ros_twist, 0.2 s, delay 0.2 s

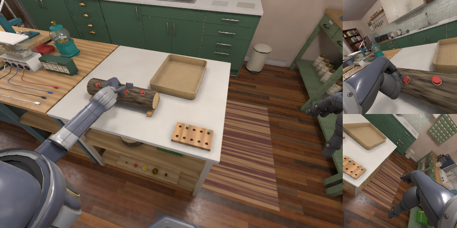R 402 -258 365, 0 0 -100, 100 0 0, 96, tips 15 -12 123, 21 106 124, 4 106 125, -13 107 122, -28 104 102. L 625 428 136, 52 -1 -86, -68 -61 -40, 0, tips 21 -44 80, 17 -48 124, 6 -44 75, -10 -41 66, -22 -38 60. Camera 107 21 670, 62 18 -76, 27 -96 0

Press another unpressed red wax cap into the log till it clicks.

right_twist: {linear: {x: 0.000, y: 0.000, z: 0.000}, angular: {x: 0.00, y: 0.00, z: 0.00}}
right_gripper: {position: 0.096}
right_thumb: {thumb_x: 0.000, thumb_y: 0.000, thumb_z: 0.000}
right_index: {index_x: 0.000, index_y: 0.000, index_z: 0.000}
right_middle: {middle_x: 0.000, middle_y: 0.000, middle_z: 0.000}
right_ring: {ring_x: 0.000, ring_y: 0.000, ring_z: 0.000}
right_little: {little_x: 0.000, little_y: 0.000, little_z: 0.000}
left_twist: {linear: {x: 0.020, y: 0.001, z: -0.033}, angular: {x: 0.01, y: -0.01, z: 0.00}}
left_gripper: {position: 0.000}
left_thumb: {thumb_x: 0.000, thumb_y: 0.000, thumb_z: 0.000}
left_index: {index_x: 0.000, index_y: 0.000, index_z: 0.000}
left_middle: {middle_x: 0.000, middle_y: 0.000, middle_z: 0.000}
left_ring: {ring_x: 0.000, ring_y: 0.000, ring_z: 0.000}
left_little: {little_x: 0.000, little_y: 0.000, little_z: 0.000}
